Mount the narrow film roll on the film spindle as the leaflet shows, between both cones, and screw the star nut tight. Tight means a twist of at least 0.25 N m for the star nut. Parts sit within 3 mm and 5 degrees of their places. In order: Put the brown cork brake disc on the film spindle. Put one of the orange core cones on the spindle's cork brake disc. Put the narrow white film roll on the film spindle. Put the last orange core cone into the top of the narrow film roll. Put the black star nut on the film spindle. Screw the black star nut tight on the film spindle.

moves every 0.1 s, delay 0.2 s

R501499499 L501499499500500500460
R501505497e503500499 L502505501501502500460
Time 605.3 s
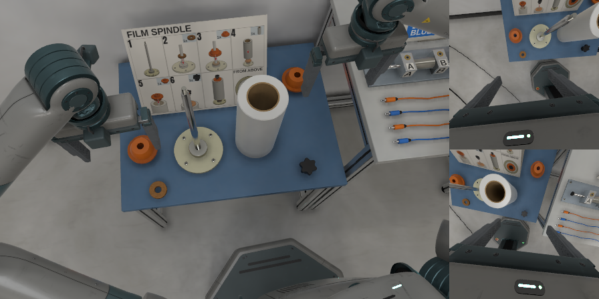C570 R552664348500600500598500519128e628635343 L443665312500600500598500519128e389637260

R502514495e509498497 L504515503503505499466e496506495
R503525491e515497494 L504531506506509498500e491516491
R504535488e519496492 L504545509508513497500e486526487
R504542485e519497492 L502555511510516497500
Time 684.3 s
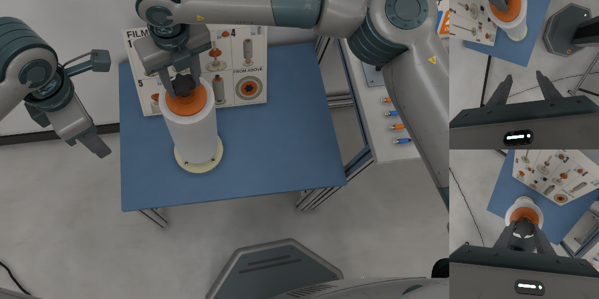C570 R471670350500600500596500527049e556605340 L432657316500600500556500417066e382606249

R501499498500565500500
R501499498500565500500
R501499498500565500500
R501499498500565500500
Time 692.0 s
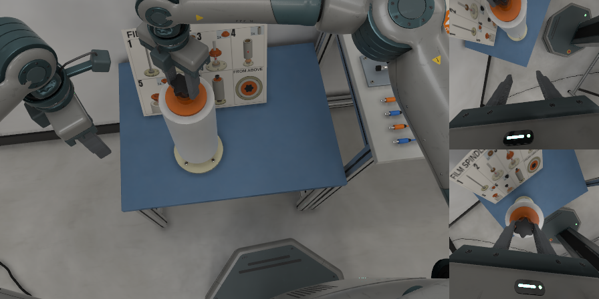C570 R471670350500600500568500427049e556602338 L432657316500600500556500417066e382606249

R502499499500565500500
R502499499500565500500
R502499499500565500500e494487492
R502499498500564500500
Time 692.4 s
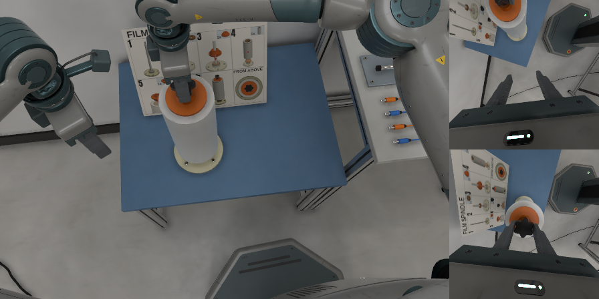C570 R471671350500600500495500400049e555597336 L432657316500600500556500417066e382606249

R502499498500564500500
R502499498500565500500
R502499498500565500500
R502499498500565500500
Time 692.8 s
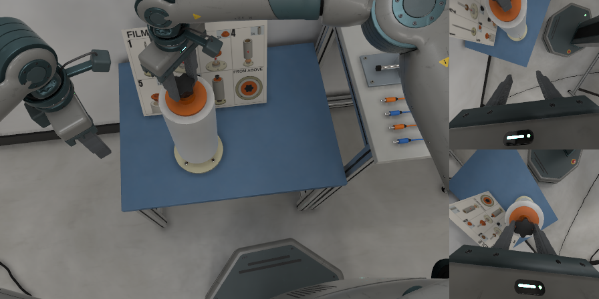C570 R471671350500600500432500427049e555593334 L432657316500600500556500417066e382606249

R502499498500564500500
R502499498499564500500e490487488
R502499498499564500500
R501499498500565500500
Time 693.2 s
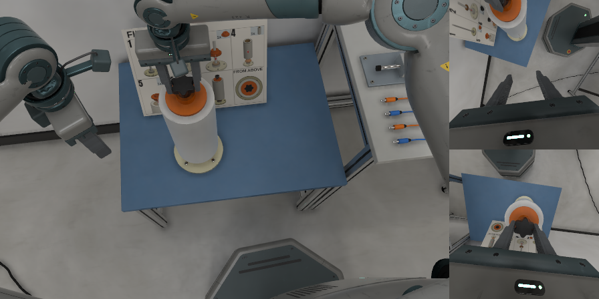C570 R471671350500600500400500509049e553586330 L432657316500600500556500417066e382606249

R501499498500565500500
R501499498500561500500
R501499498500542500500
hold
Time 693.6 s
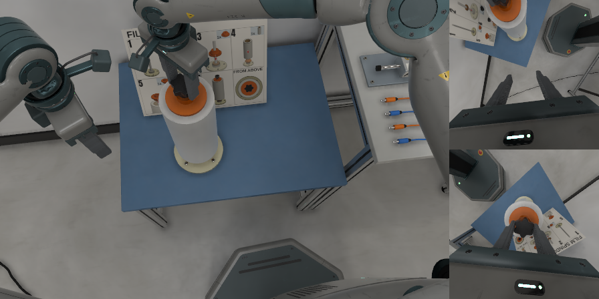C570 R471671350500600500437500578049e550581325 L432657316500600500556500417066e382606249

R501499498500506500500
hold
hold
R501499498500500500517
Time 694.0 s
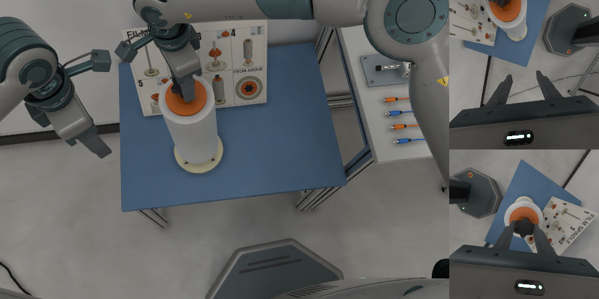C570 R471671350500600500453500588049e549580323 L432657316500600500556500417066e382606249

hold
R502499499
hold
R502499500500496500500
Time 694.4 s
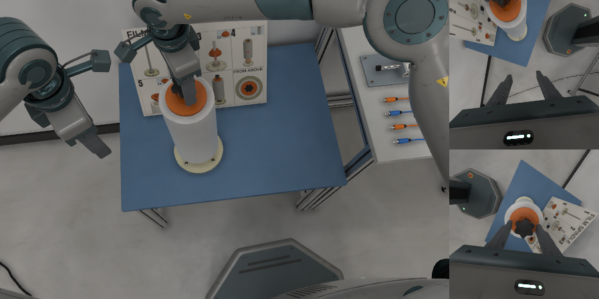C570 R471671350500600500453500588066e549580323 L432657315500600500556500417066e382606249

R502499499500477500500e504516513
R501499499500456500500
R502499500500441500500
R501499500500437500500
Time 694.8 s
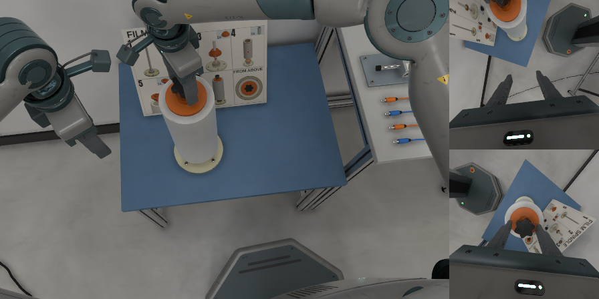C570 R471671350500600500433500574066e551583327 L432657315500600500556500417066e382606249

R501499499500436500500
R501499499500436501500
R501499499500435501500
R502499499500436500500
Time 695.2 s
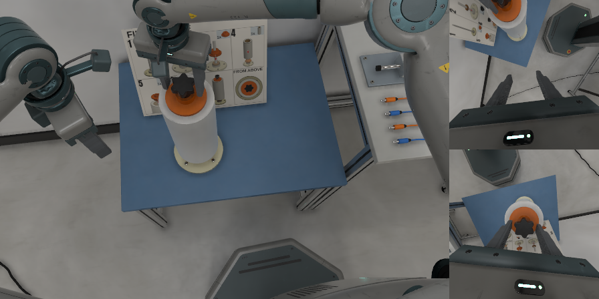C570 R471671350500600500400500504066e553589331 L432657316500600500556500417066e382606249

R502499499500436500500
R501500499500436500500
R501499499500435500500
R501499499500435500500
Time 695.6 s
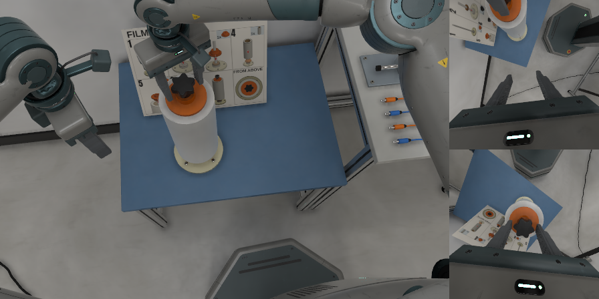C570 R471671350500600500421500438066e554593334 L432657316500600500556500417066e382606249

R501499499500436501500e500512505
R502500499500436500500
R502499499500436500500
R501499499500435500500
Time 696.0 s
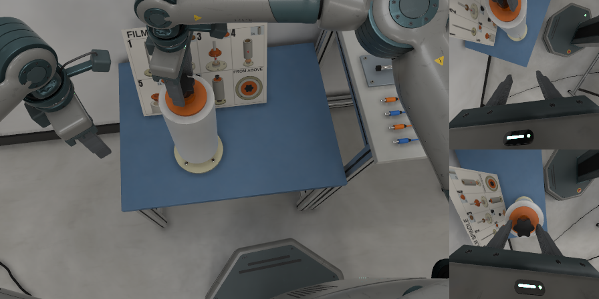C570 R471671350500600500500500400066e555599337 L432657316500600500556500417066e382606249

R501499499500435500500
R501499499500435500500
R502499499500436500500
R502499499500436500500e498509502
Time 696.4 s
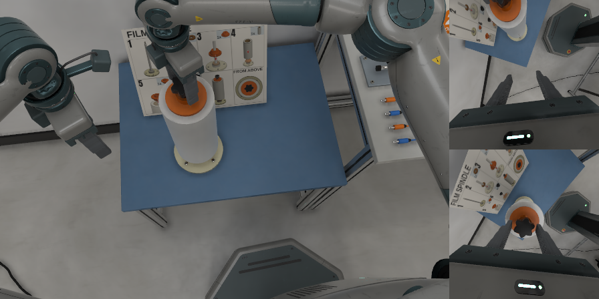C570 R471671350500600500573500431066e556603339 L432657316500600500556500417066e382606249

R502499499500437500500e497503500
R501499499500437500500
R501499499500437500500
R501499499500437500500
